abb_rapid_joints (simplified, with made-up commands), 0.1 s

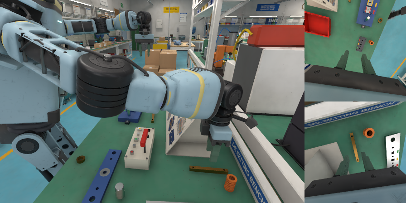R joints 71 55 -68 62 -103 79 34, 511 -512 85, 1 0 -100, -48 -88 0, 38. L joints 102 30 -82 78 -90 99 -72, 542 184 300, 0 0 -100, -87 50 0, 39. Torso joints 507. Base. Camera 178 -802 449, 35 84 -42, 92 -39 0
T_ROB_R: MoveAbsJ [70.8,54.9,-68.5,61.7,-103.3,79.0,33.7], v10, fine, tool0;
T_ROB_R: g_MoveTo 37.8;
T_ROB_L: MoveAbsJ [101.6,29.6,-82.2,77.8,-90.4,98.6,-71.5], v10, fine, tool0;
T_ROB_L: g_MoveTo 38.8;
Set_torso [507.4];
Set_base [0.0,0.0,0.0];

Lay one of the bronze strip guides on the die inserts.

T_ROB_R: MoveAbsJ [68.8,53.2,-68.8,58.8,-103.6,76.0,32.7], v150, fine, tool0;
